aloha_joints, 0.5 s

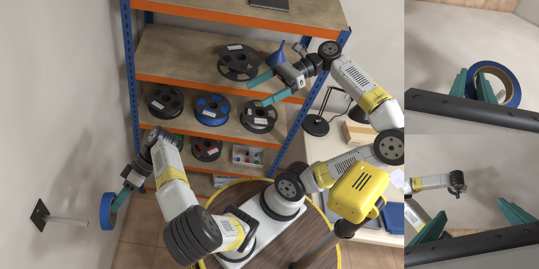R joints -5 -30 -17 114 48 86 112, 324 -88 246, 27 87 -41, 88 -39 -27, 110. L joints 106 28 114 129 104 -99 -111, 356 445 4, -9 74 -66, -58 50 64, 22. Camera -96 583 945, 43 -46 -78, -62 -77 11
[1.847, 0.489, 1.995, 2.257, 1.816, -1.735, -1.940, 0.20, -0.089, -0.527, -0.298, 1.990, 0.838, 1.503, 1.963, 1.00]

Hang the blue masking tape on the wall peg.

[2.043, 0.608, 2.098, 2.428, 1.558, -1.767, -2.073, 0.00, -0.088, -0.526, -0.297, 1.990, 0.838, 1.501, 1.963, 1.00]
